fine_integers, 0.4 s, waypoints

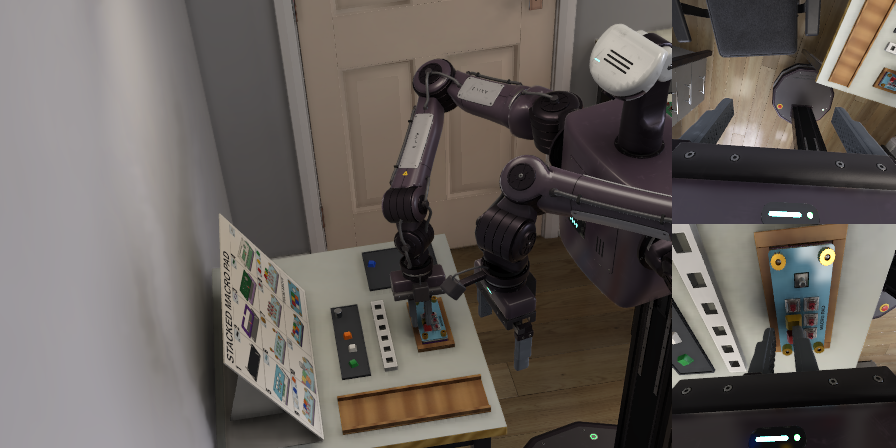R 366 -239 47, 4 17 -99, -98 22 0, 18. L 401 193 443, 0 0 -100, 0 -100 0, 110. Base. Camera 877 1077 1532, -20 -74 -65, -94 33 -9
36593,-23937,4665,-18803,23414,1652,1836,40126,19326,44280,-31416,8,-3,11000,0,0,0

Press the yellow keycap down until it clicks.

36581,-23944,3796,-18624,23510,1604,1825,40242,19284,44249,-31415,4,4,11000,12,10,1
